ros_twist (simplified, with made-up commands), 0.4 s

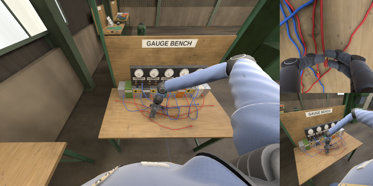R 607 -205 36, 5 12 -99, -94 35 0, 2, tips 0 -15 159, 15 4 160, -15 14 160. Base. Camera 136 -18 882, 67 -9 -74, -14 -99 0

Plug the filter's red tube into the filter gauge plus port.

twist: {linear: {x: -0.074, y: -0.008, z: 0.031}, angular: {x: 0.00, y: 0.00, z: -0.03}}
gripper: {position: 0.000}
thumb: {thumb_x: 0.000, thumb_y: 0.000, thumb_z: 0.000}
index: {index_x: 0.000, index_y: 0.000, index_z: 0.000}
middle: {middle_x: 0.000, middle_y: 0.000, middle_z: 0.000}
cmd_vel: {linear: {x: 0.000, y: 0.000}, angular: {z: 0.000}}
